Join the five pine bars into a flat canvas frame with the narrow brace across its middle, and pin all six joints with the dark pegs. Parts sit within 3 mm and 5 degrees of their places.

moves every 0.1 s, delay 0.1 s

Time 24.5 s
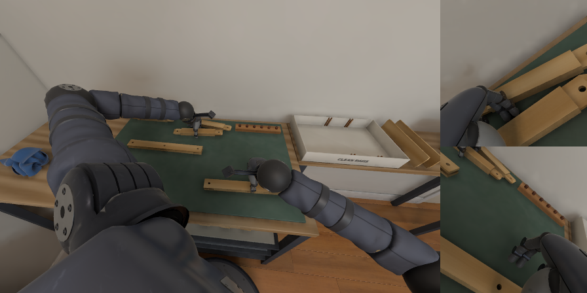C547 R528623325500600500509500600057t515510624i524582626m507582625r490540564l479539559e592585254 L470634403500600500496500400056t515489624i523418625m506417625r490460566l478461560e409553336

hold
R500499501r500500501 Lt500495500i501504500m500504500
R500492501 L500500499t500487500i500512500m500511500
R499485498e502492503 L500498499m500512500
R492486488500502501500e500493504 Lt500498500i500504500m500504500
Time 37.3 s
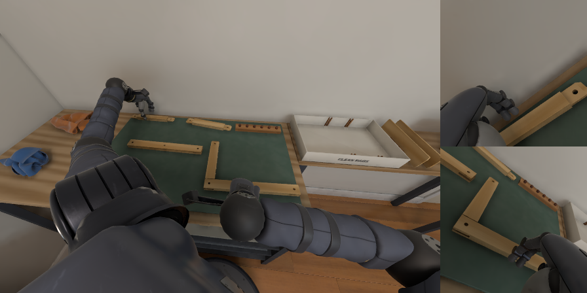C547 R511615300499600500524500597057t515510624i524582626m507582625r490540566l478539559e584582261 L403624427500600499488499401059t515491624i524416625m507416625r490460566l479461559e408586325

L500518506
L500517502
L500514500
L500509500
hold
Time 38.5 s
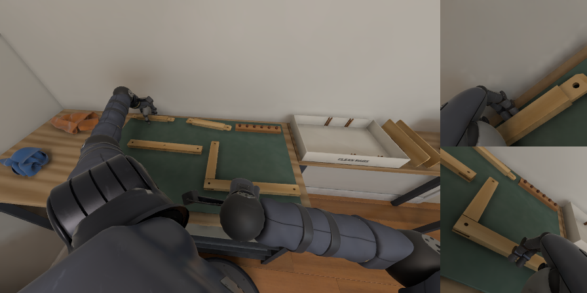C547 R511615300499600500524500597057t515510624i524582626m507582625r490540566l478539559e584582261 L403634430500600500488500401050t515486624i524420626m507421625r490460566l479461559e412587328

Lt500490500i500511500m500510500
L500500501t500492500i500506500m500505500
L500500501t500497500i500505500m500504500
L500500502t500496499i500504499m500503499
Lt501484495i499509497m499508496r500500498l500500498
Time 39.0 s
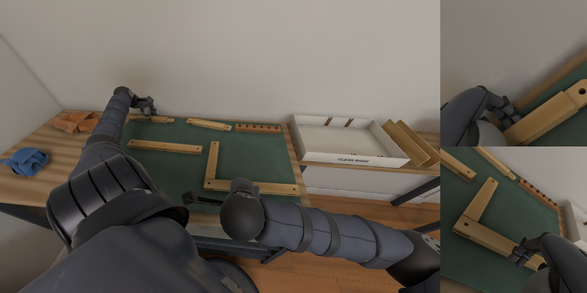C547 R511615300499600500524500597057t515510624i524582626m507582625r490540566l478539559e584582261 L403633430500600500488500401025t515474625i524434626m507433626r490460566l479461559e412587329

L500500502t502473491i498513496m499512495r500500497l501500497
Lt502476492i498511497m499510496
L501498500t503475492i498513496m500512496r500500497l501499497
L501490500t503476492r500500497
L502481499t503478493m500511496l500500498
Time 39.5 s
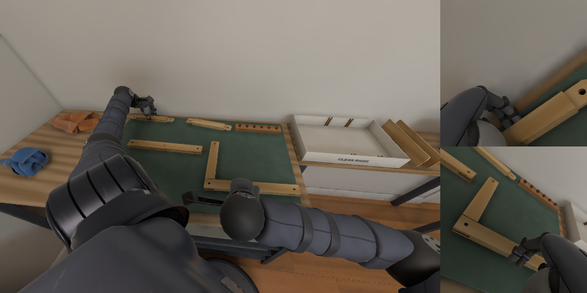C547 R511615300499600500524501597057t515510624i524582626m507582625r490540566l478539559e584582261 L403633431500600500488500401022t515472624i523435626m506435625r490460563l479461556e413586329

L511475493500504500500t502480494i499511497r500500497l500500498
L523475487500508500500t502482495i499510497m499509497l500500498
L534483482500511500500t502484495i499509497m499508497r500499497l500499498
L541491478500514500500t502485496i499508498m499507498l500499498
L545497475499516499500t501486496
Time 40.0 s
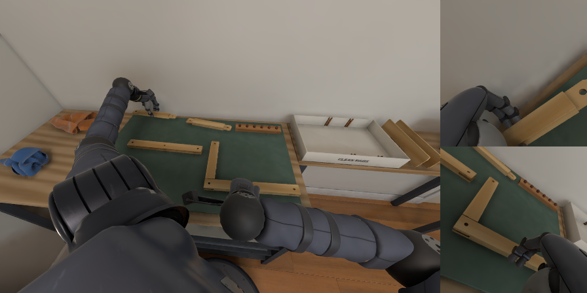C547 R511615300499600500524501597057t515510624i524582626m507582625r490540566l478539559e584582261 L413623427499600501478501403023t515473624i524435625m507435625r490460558l479460553e409587325

L547499475499516499500r500499499l500499499
L548500475499516500500l500499499
L548501474500517500500r499499499
L548501474500517499500
L548500474499516499500e500505496
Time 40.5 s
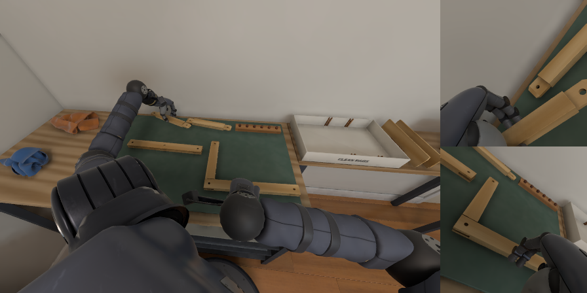C547 R511615300499600500524501597057t515510624i524582626m507582625r490540566l478539559e584582261 L437622413499600501450500414023t515473624i524435626m506435626r490458557l478458551e409595319

L548500475499516499500t502485496m500507497r500499499
L548499475500517499500
L548499475500517499500
L547500475500516500500
L547500475500516500500
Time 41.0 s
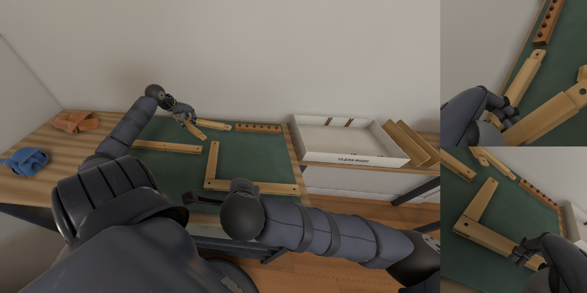C547 R511615300499600500524501597057t515510624i524582626m507582625r490540566l478539559e584582261 L464622399500600501426500433023t515474624i524435626m507435625r490457556l478458551e410597318

L547499475499516499500
L547499475499516499500
L547500475500516500500
L548500474500516499500
L547499475500516499500
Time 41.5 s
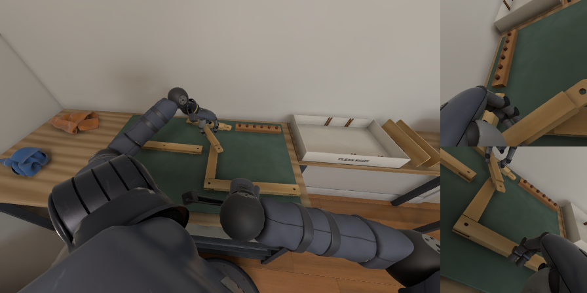C547 R511615300499600500524500597057t515510624i524582626m507582625r490540566l478539559e584582261 L489622386499600500409499458023t515474624i524435626m507435625r490457556l478458551e414597323

L547499475500516499500
L547500475500516500500
L547500475500516500500
L545501476500515499500
L541505478500514499500
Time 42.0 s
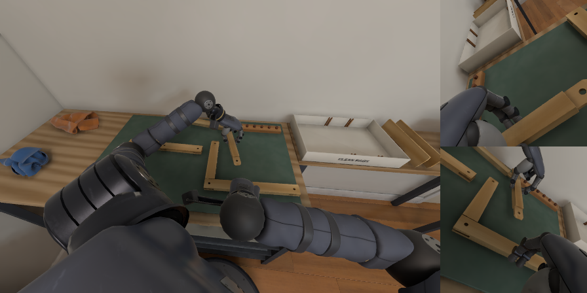C547 R511615300499600500524500597057t515510624i524582626m507582625r490540566l478539559e584582261 L515622372499600501401499488023t515474624i524435626m507435625r490457556l478458551e428599332

L535510482500512499500
L524516487499508499500
L514521492499505500500
L506521496500502500500
L501517499
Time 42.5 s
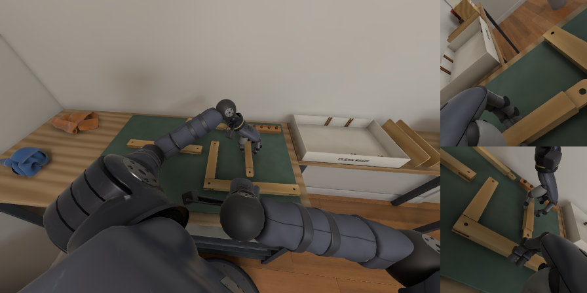C547 R511615300499600500524500597057t515510624i524582626m507582625r490540566l478539559e583582261 L531629363500600500400500507023t515474624i524435626m507435625r490457556l478458551e440604334

L499510500e500506494
L500503500
hold
Lt502483495i498509497
L500501499
L501501495t502482495
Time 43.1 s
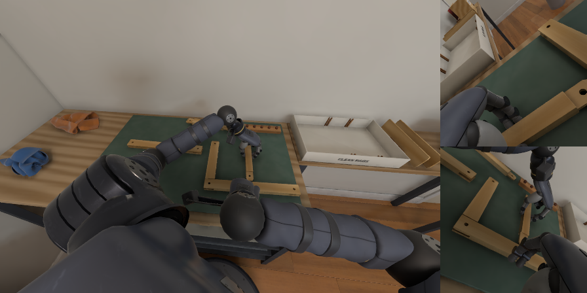C547 R511615300499600500524500597057t515510624i524582626m507582625r490540566l478539559e584582261 L532634363500600500400500507023t515474624i524436625m507436625r490457556l478458551e441607332

L502501491t502480494m499508497
L501501489t503479494i499510497
L499500488
L498501486t503479494m500509497
L498501484
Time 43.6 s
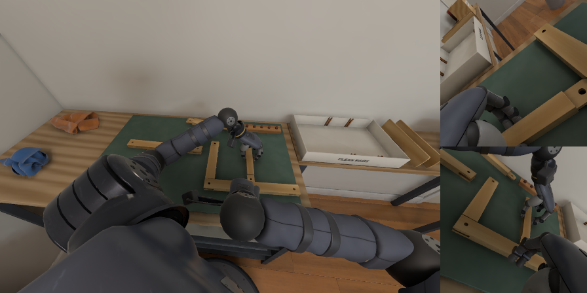C547 R511615300499600500524501597057t515510624i524582626m507582625r490540566l478539559e584582261 L532634359500600500400500507022t515474624i524436625m506436625r490457556l478458551e440607331

L499501483
L499501484
L499501489500501500500
Lt502480494m499508497
hold
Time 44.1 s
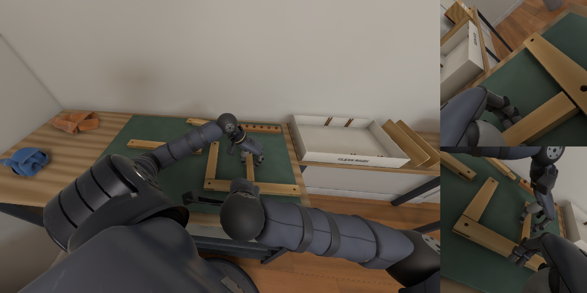C547 R511615300499600500524500597057t515510624i524582626m507582625r490540566l478539559e584582261 L531634351500600500400500508022t515474624i524436625m507436625r490457556l478458551e437608329

hold
L500500500t501490498i499505499m500504499
Lt501500500i500501500m501500500
Lt500502500i500499500m500499500
L500498500t500503500i500497500m500497500
L500490500t500503500i500496500m500496500
L499481502500499500500t500507500i500491500m500491500r500501502l500501501
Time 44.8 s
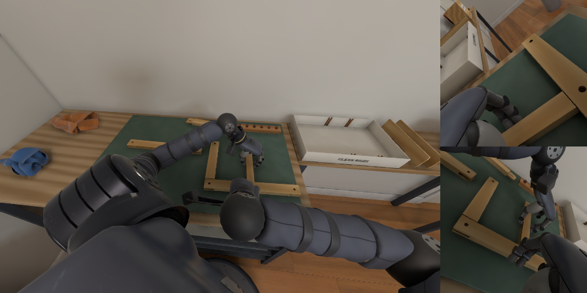C547 R511615300499600500524500597057t515510624i524582626m507582625r490540566l478539559e584582261 L531633351500600500400500508028t515477624i524433626m506433625r490457556l478458551e437608329

L494477508500495500500t500513500i500485500m500485500r500502506l501503503
L489477516500490500500t500511500i500487500m500487500r500501505l500501504
L483484524500486501500r500501503l500501503
L480492528500484501500t500502500r500500502l500499504
L478498530500482500500r500500502l501501504
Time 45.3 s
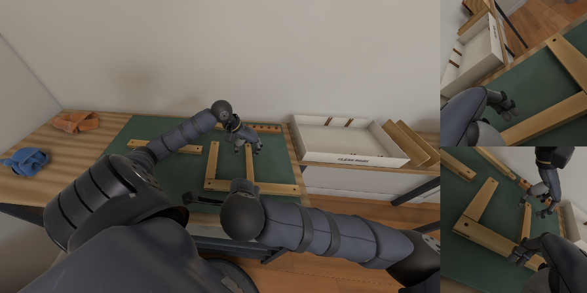C547 R511615300499600500524500597057t515510624i524582626m507582625r490540566l478539559e584582261 L526623359499600500400499491056t515489624i524418626m507418625r490459561l478460555e435604332

L478500531500482500500r500500502l501501504
L478500531500482500500r500500502e490498496
L478499531500482500500r500500502
L478500531500482501500r500500502
L478500531501482501500r500500502
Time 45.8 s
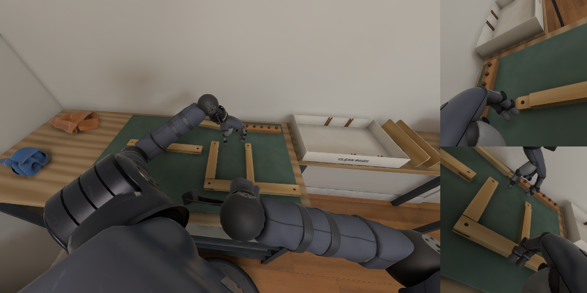C547 R511615300499600500524501597057t515510624i524582626m507582625r490540566l478539559e584582261 L514622376500600499409500458056t515489624i524418626m507417625r490459564l479461559e428601330

L479500530501482500500
L479500530500482500500
L478499531500481500500
L478500531501481501500
L478500531501482501500
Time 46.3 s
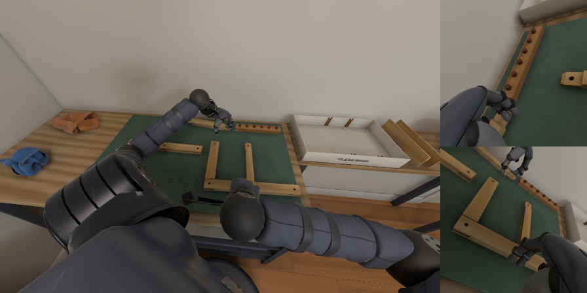C547 R511615300499600500524500597057t515510624i524582626m507582625r490540566l478539559e584582261 L501622393500600499429499430056t515489624i524418626m507417625r490459566l479461559e425600330

L478500531500482500500
L478499531500482500500
L479500530501482501500
L479500529501483501500
L481500527500484500500
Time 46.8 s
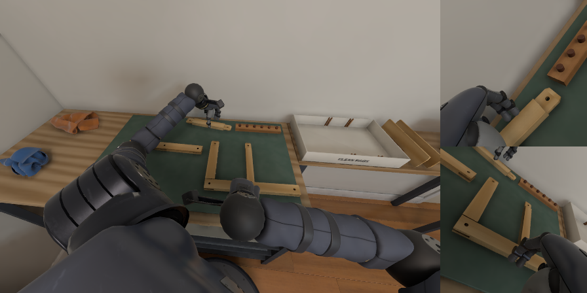C547 R511615300499600500524500597057t515510624i524582626m507582625r490540566l478539559e584582261 L491622408499600499454499411056t515489624i524418626m507417625r490459566l479461559e427598332

L485499522500487500500
L490500515501491500500
L495500507
hold
L500499499500500501500
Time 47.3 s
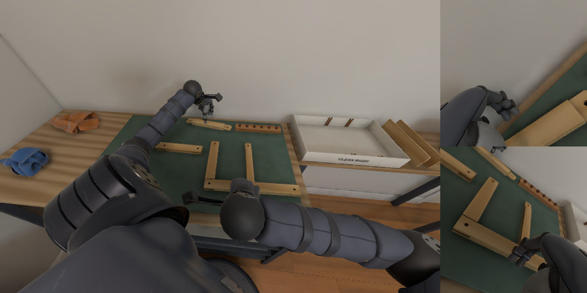C547 R511615300499600500524500597057t515510624i524582626m507582625r490540566l478539559e584582261 L483623418500600499473499404056t515489624i524418626m507417625r490459566l479461559e430597334

hold
L500500500500500500500
L500501500
L500507500
L500514500500500499500
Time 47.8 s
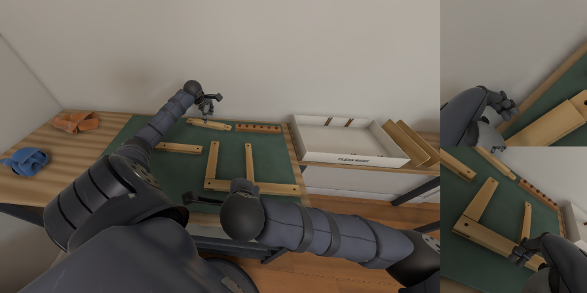C547 R511615300499600500524500597057t515510624i524582626m507582625r490540566l478539559e584582261 L483623418499600499473499404056t515489624i524418626m507417625r490459566l479461559e430597335

L500518500
L500518500
L500517499501500500500
L501514499
L500507500
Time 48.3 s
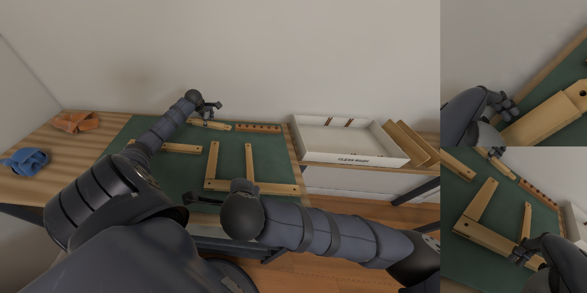C547 R511615300499600500524501597057t515510624i524582626m507582625r490540566l478539559e584582261 L483632418500600500473500404056t515489624i524418626m507417625r490459566l479461559e430600332

L500502500
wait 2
L500500500t500491500i500508500m500509500
L500501500t500488500i500512500m500512500
Lt500488500i500512500m500512500
L500499499t500497499i500502499m500502499
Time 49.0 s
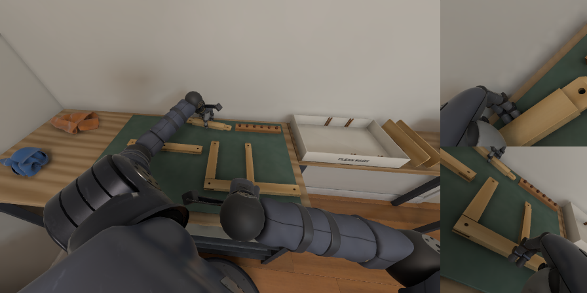C547 R511615300499600500524500597057t515510624i524582626m507582625r490540566l478539559e584582261 L483634419500600500473500404039t515481624i524426626m507427625r490459566l479461559e430601331

L500499499t501489498i499505499m500504498r500500498l500499499
L500498500t502478494i498510497m499509496r500500497l501500497
L500489500t502471491i498514496m499514495
L502480498r500500497l501500497
L511475492500505500500t502472491i499516496m500515495r500500497
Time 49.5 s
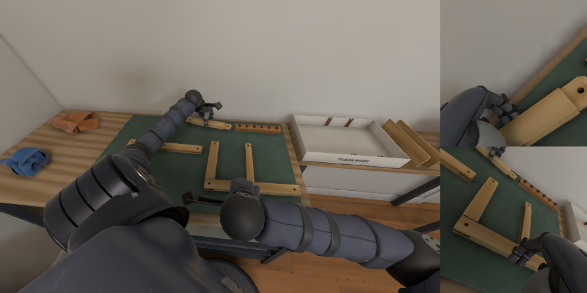C548 R511615300499600500524501597057t515510624i524582626m507582625r490540566l478539559e584582261 L483631418500600500473500404032t515476624i523429625m506429624r490460563l479461557e430601332

L522475486499510500500l500500498
L532483479500514500500r500500497l500500498
L538492475500516500500t502473492i498514497m499514496l500499498
L541497472500518500500t502475493i498513497m499512497r500499497l500499498
L541498472500519500500t502477493i499512497m499511497l500499498
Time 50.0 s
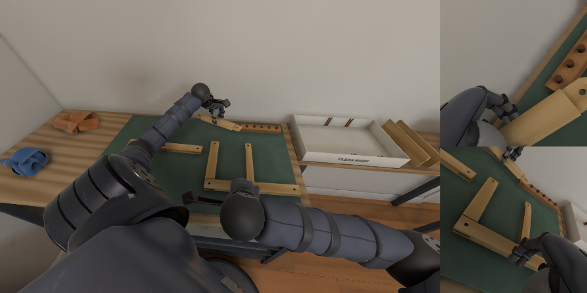C547 R511615300499600500524501597057t515510624i524582626m507582625r490540566l478539559e584582261 L499622408500600500452500412032t515477624i523429625m506429625r490460559l479460553e432599334

L542500472499519500500t502480495i499511498m500510497r500499498
L542500472499519499500t502482495i499510498m500509497l500499499
L542499472500519499500t501483496i499509498r499499499l500499499
L542499472500519499500t501484496i499508498m499508498
L542500472500518500500r499499499l500499499
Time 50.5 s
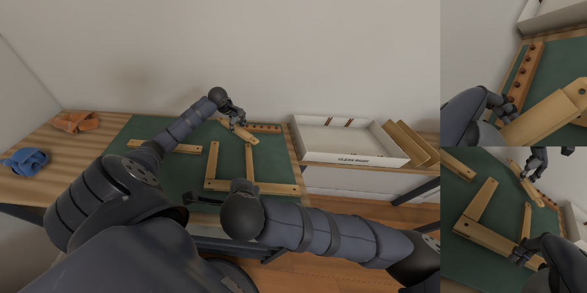C547 R511615300499600500524501597057t515510624i524582626m507582625r490540566l478539559e584582261 L521622393500600500424500435033t515477624i523429625m506429625r490458557l478459551e440602336

L542500472500518500500r500499499
L542500472500519500500t501483496i499509498m500509497
L541499472500519499500t501481495i499510498
L541499472500519499500
L542500472500519500500
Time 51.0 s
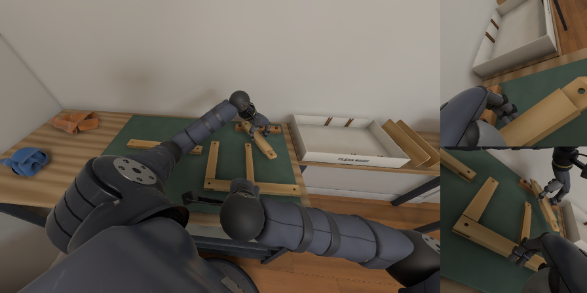C547 R511615300499600500524500597057t515510624i524582626m507582625r490540566l478539559e584582261 L544622378500600500406500466033t515477624i523429625m506429625r490457556l478458551e454604338

L542500473500518500500
L541501473499518499500
L537505475500516499500
L532510478500514500500
L522516484500510500500
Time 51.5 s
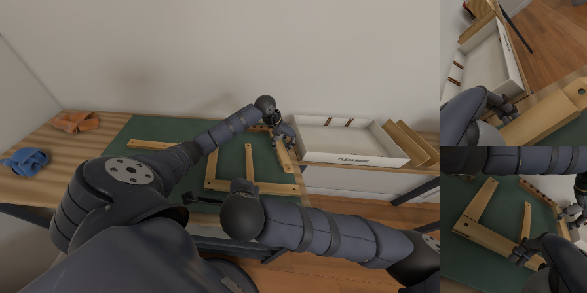C547 R511615300499600500524500597057t515510624i524582626m507582625r490540566l478539559e583582261 L566624364500600500400500498032t515477624i523429625m506429625r490457556l478458551e472603338

L513520491500506499500
L506521495500503499500
L501517499
L500510500500500500500
hold
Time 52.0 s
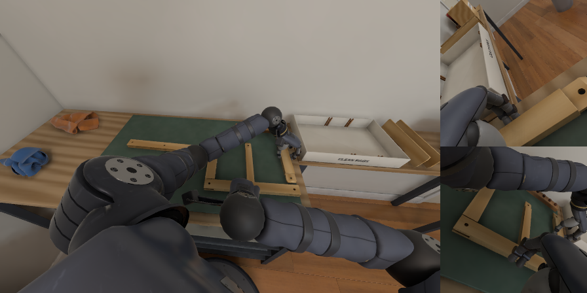C547 R511615300499600500524500597057t515510624i524582626m507582625r490540566l478539559e584582261 L571633360500600500400500507032t515477624i523429625m506429625r490457556l478458551e477606335

hold
L500500496
L500501492
L499501490
L499500490
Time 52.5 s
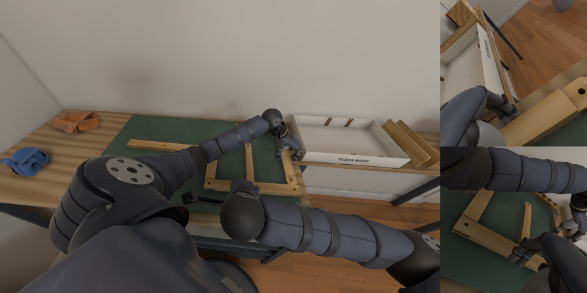C547 R511615300499600500524501597057t515510624i524582626m507582625r490540566l478539559e584582261 L571634358500600500400500507032t515477624i523429625m506429625r490457556l478458551e477606335

L499500491
L500501490
L499501487
L499500484
L499500485
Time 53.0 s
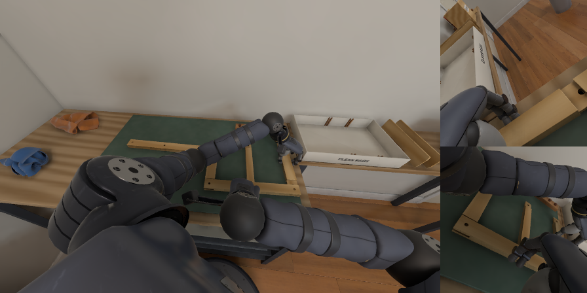C547 R511615300499600500524501597057t515510624i524582626m507582625r490540566l478539559e584582261 L571634352500600500400500507032t515477624i523429625m506429625r490457556l478458551e475608333

L499500487
L500500492
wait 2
L500500500
Lt501486497i500507498m500507498
Lt500495499i500502499m500502499
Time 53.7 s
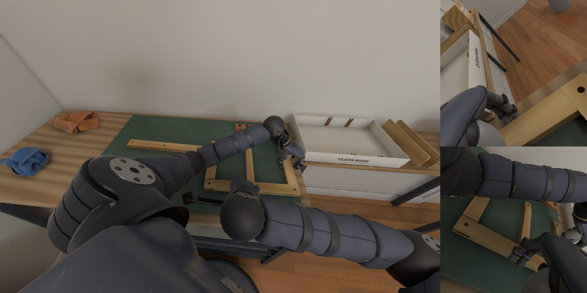C547 R511615300499600500524500597057t515510624i524582626m507582625r490540566l478539559e584582261 L571634348500600500400500507033t515477624i524429625m506429625r490457556l478458551e474610332

Lt500501500i500499500m500499500
Lt500502500i500498500m500498500
L500498500t500503500i500497500m500497500
L500490500t500504500i500496500m500496500
L498481501t500510500i500490500m500490500r500500503l500502504
L487476502500496500500r500501504l500501503
L475477505500492500500r500502507l501502506e482499503
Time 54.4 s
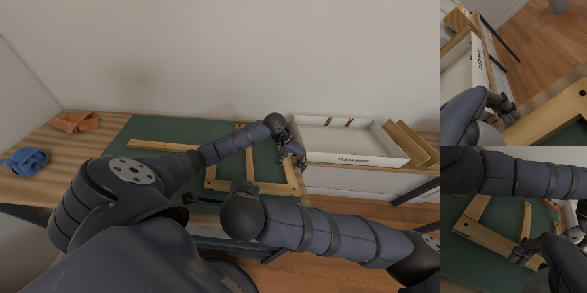C547 R511615300499600500524501597057t515510624i524582626m507582625r490540566l478539559e584582261 L570629348500600500400500507045t514483624i524423625m506423625r490457556l478458551e475609333

L463485508500489500500r500501504l501500503
L455493509500487501500t501500500r500499504l500500503
L450497510500485501500r500500502l500500502
L449499511500485500500r500500502
L448500511500485500500
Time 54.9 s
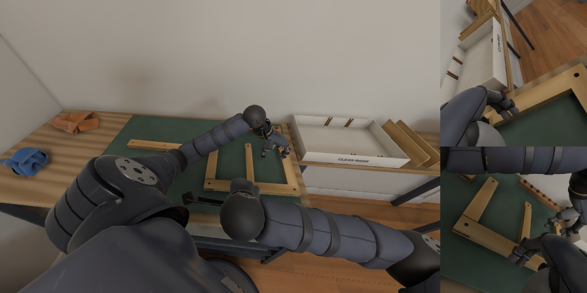C547 R511615300499600500524501597057t515510624i524582626m507582625r490540566l478539559e584582261 L550622352500600500401500485057t515489624i524417625m506417625r490458564l478460557e457609333

L448500510499485501500r500501501l501500501
L449500510499485501500r500501501e453494487
L449500511500485501500e454493483
L449500511500484501500r500500501l500501501
L449500511500484501500r500500501
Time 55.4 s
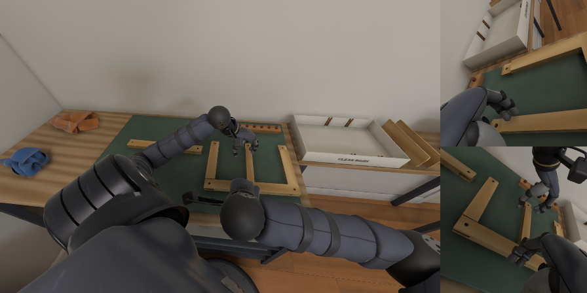C547 R511615300499600500524501597057t515510624i524582626m507582625r490540566l478539559e584582261 L522622358500600500409500457057t515489624i524417625m506417625r490460565l479460559e430606327

L449501511500485500500
L448501510500485500500e468498469
L448500510500485501500e475503467
L448500511500484501500
L448501511500484501500
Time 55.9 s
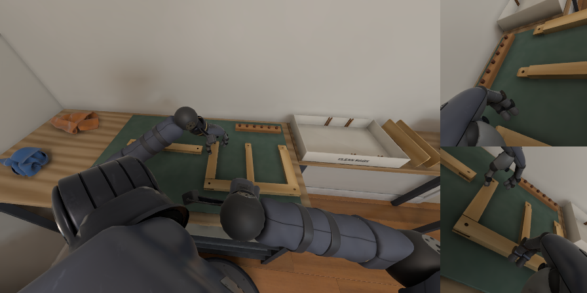C547 R511615300499600500524501597057t515510624i524582626m507582625r490540566l478539559e584582261 L493622364501600500426500433057t515489624i524417625m506417625r490460566l479461560e410603311

L448501511500484501500
L448501511500485501500
L448501511499485501500
L449501511499484501500
L449501511500484501500
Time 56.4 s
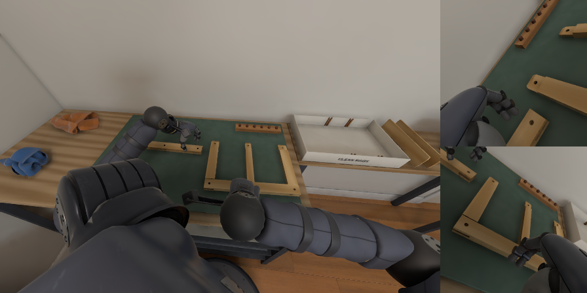C547 R511615300499600500524501597057t515510624i524582626m507582625r490540566l478539559e584582261 L465622370500600500448500414057t515489624i524417625m506417625r490460566l479461560e404606294

L448501511500484501500
L448501510500485500500
L451500510500485500500
L455500509500486501500
L464500507500489501500
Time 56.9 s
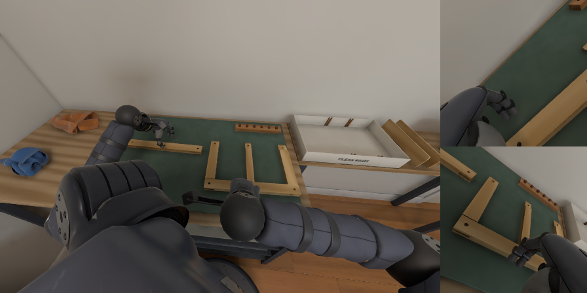C547 R511615300499600500524500597057t515510624i524582626m507582625r490540566l478539559e584582261 L437622375501600500475500403057t515489624i524417625m506417625r490460566l479461560e402607286

L475500505500493501500
L488500503500496501500
hold
hold
hold
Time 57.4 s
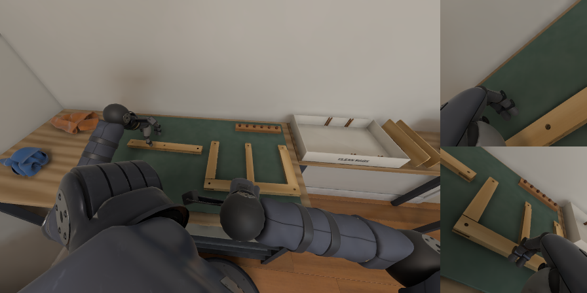C547 R511615300499600500524500597057t515510624i524582626m507582625r490540566l478539559e584582261 L425622378500600499488499401057t515489624i524417625m506417625r490460566l479461560e402607284

hold
R503502507500499500500 L500507500
R506505517500497500500 L500514499501500499500
R511509528500495500500 L501518499
R514511536500493500500 L501519500
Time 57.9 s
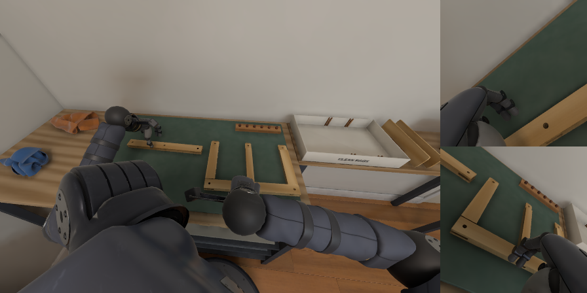C547 R512616303499600500522501598057t515510624i524582626m507582625r490540566l478539559e585582261 L425625378500600500488500401057t515489624i524417625m506417625r490460566l479461560e403608283

R515512539501492500500e509494496 L501517500
R514512538501492500500 L500514500
R512509530501494500500 L500508499
R508506520501496500500
R504503510
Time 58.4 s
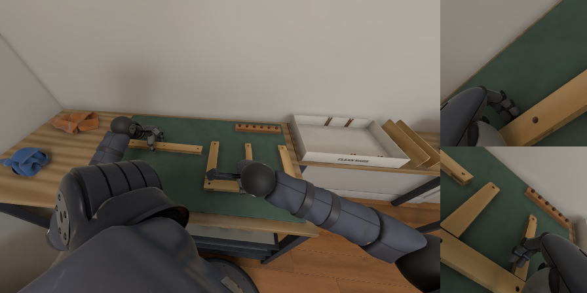C548 R519622322500600500509500600057t515510624i524582626m507582625r490540566l478539559e588580259 L426634377500600500488500401057t515489624i524417625m506417625r490460566l479461560e405611280

hold
hold
hold
R499507499 L500500500t500495500i500505500m500504500
R499514499 Lt500488500i500512500m500512500
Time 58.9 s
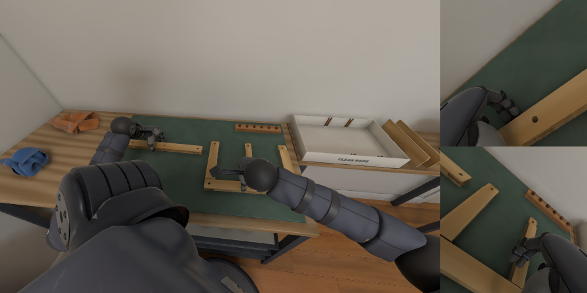C547 R520623325500600500508500600057t515510624i524582626m507582625r490540566l478539559e588580259 L426634377500600500488500401056t515489624i524417625m506417625r490460566l479461560e405611280

R500518499 L499500501t500488500i500512500m500512500
R501519500 Lt500499500i500501500m500501500
R500518500 Lt500493499i500502499m500502499r500500499l500500499
R500514500e497511496 L500498500t501482496i499507499m500507498r500500497l501500497
R500508499e498508497 L500490500t502469491i498516497m499515496
